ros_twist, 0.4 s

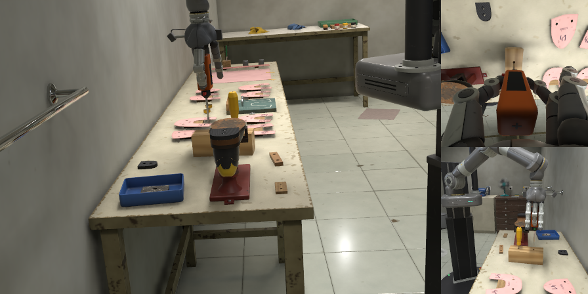R 645 381 238, 2 -1 -100, 86 -52 2, 35, tips 0 -30 175, 30 102 174, 0 28 178, -30 100 175. Base. Camera -993 926 518, 91 -32 -28, -35 -93 -8

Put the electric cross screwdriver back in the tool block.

twist: {linear: {x: -0.001, y: 0.000, z: -0.016}, angular: {x: 0.00, y: 0.00, z: 0.00}}
gripper: {position: 0.020}
thumb: {thumb_x: 0.000, thumb_y: 0.000, thumb_z: 0.000}
index: {index_x: 0.000, index_y: 0.000, index_z: 0.000}
middle: {middle_x: 0.000, middle_y: 0.000, middle_z: 0.000}
ring: {ring_x: 0.000, ring_y: 0.000, ring_z: 0.000}
cmd_vel: {linear: {x: 0.000, y: 0.000}, angular: {z: 0.000}}
